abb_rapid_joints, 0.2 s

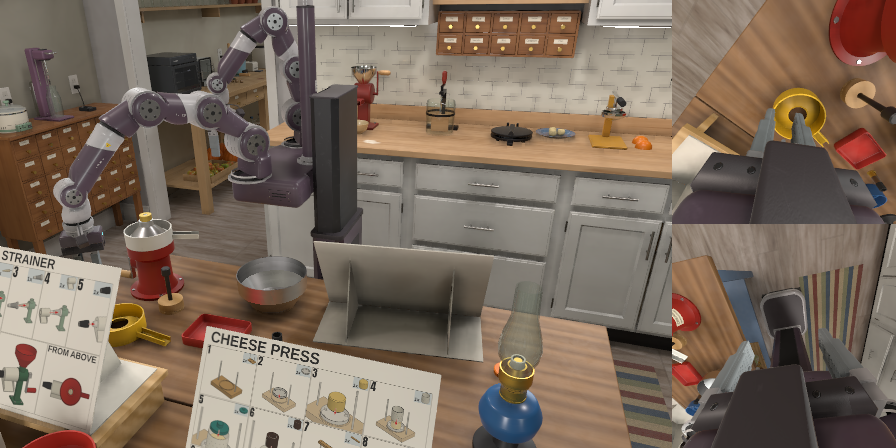R joints -34 2 9 130 0 39 34, 282 -37 1102, 0 0 -100, 0 -100 0, 94. L joints 57 49 19 71 0 43 -110, 322 596 936, -1 -1 -100, -80 -60 2, 27. Torso joints 782. Base. Camera -669 1498 1588, 30 -86 -40, -95 -33 -1
T_ROB_R: MoveAbsJ [-34.1,1.6,9.4,129.5,0.3,39.4,33.8], vmax, fine, tool0;
T_ROB_R: g_MoveTo 94.0;
T_ROB_L: MoveAbsJ [57.2,48.5,18.9,70.5,-0.3,43.0,-110.3], vmax, fine, tool0;
T_ROB_L: g_MoveTo 26.7;
Set_torso [781.5];
Set_base [0.0,0.0,0.0];

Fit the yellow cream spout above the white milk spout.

T_ROB_R: MoveAbsJ [-34.0,1.6,9.4,129.5,0.2,39.5,33.9], vmax, fine, tool0;
T_ROB_L: MoveAbsJ [59.8,56.8,17.5,63.5,-0.5,42.7,-116.8], vmax, fine, tool0;
Set_base [0.1,0.1,0.0];
